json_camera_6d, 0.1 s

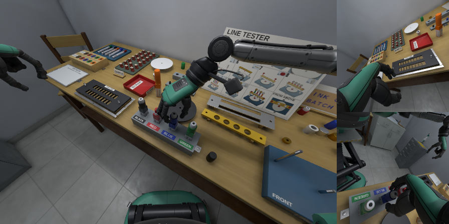R 22 16 381, 1 66 75, -97 18 -14, 36, tips 15 21 125, 23 72 126, 6 72 125, -10 40 66, -22 39 59. L -437 -101 361, 0 62 78, -16 77 -62, 47, tips 15 -16 124, 24 -77 125, 7 -78 126, -10 -40 66, -21 -39 60. Base. Camera 426, 1 -63 -78
{"right": {"position": [0.022, 0.016, 0.381], "rotation": [0.227, 0.729, -0.646, -0.974, 0.177, -0.142], "gripper": 0.036, "thumb": [0.015, 0.021, 0.125], "index": [0.023, 0.072, 0.126], "middle": [0.006, 0.072, 0.125], "ring": [-0.010, 0.040, 0.066], "little": [-0.022, 0.039, 0.059]}, "left": {"position": [-0.437, -0.101, 0.361], "rotation": [0.986, 0.131, -0.101, -0.165, 0.771, -0.616], "gripper": 0.047, "thumb": [0.015, -0.016, 0.124], "index": [0.024, -0.077, 0.125], "middle": [0.007, -0.078, 0.126], "ring": [-0.010, -0.040, 0.066], "little": [-0.021, -0.039, 0.060]}, "base": [0.000, 0.000, 0.000]}

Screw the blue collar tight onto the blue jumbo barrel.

{"right": {"position": [0.021, 0.016, 0.381], "rotation": [0.646, 0.567, -0.512, -0.763, 0.489, -0.422], "gripper": 0.035, "thumb": [0.014, 0.021, 0.125], "index": [0.023, 0.072, 0.126], "middle": [0.006, 0.072, 0.125], "ring": [-0.010, 0.040, 0.066], "little": [-0.021, 0.039, 0.059]}, "left": {"position": [-0.438, -0.101, 0.361], "rotation": [0.986, 0.130, -0.101, -0.165, 0.771, -0.616], "gripper": 0.047, "thumb": [0.016, -0.016, 0.124], "index": [0.024, -0.077, 0.125], "middle": [0.007, -0.078, 0.126], "ring": [-0.010, -0.040, 0.066], "little": [-0.021, -0.039, 0.060]}, "base": [0.000, 0.000, 0.000]}
